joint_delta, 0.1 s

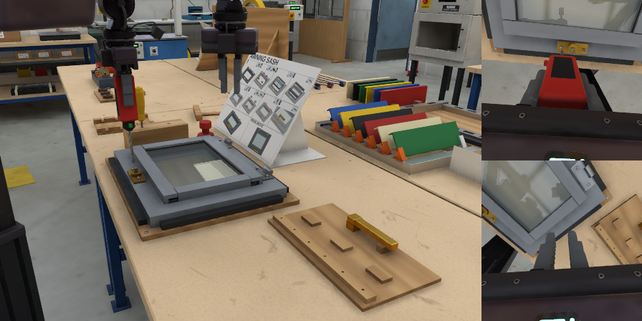R joints 107 65 -115 132 -77 -2 -50, 348 -243 267, 0 1 -100, 42 -91 0, 17. L joints 99 7 -112 125 -68 -4 -4, 264 -2 226, 0 0 -100, -49 -87 0, 42. Torso joints 930. Base. Camera -361 -764 452, 76 53 -37, 57 -82 0

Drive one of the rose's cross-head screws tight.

R500499500500500500502500 L494500492498504491496490 B500500500
